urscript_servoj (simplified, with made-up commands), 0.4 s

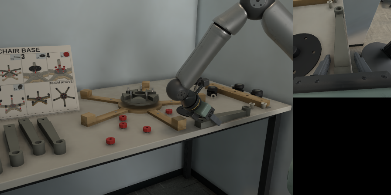R joints -8 40 11 108 -42 78 -20, 443 -10 19, -32 -70 -64, -91 42 0, 60. Torso joints 379. Camera 75 974 427, 54 -79 -30, -82 -57 1
servoj([-0.1445, 0.7048, 0.1922, 1.8845, -0.7244, 1.3604, -0.3424])
rq_move(116)
set_torso([0.379])

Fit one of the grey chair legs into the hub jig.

rq_move(195)
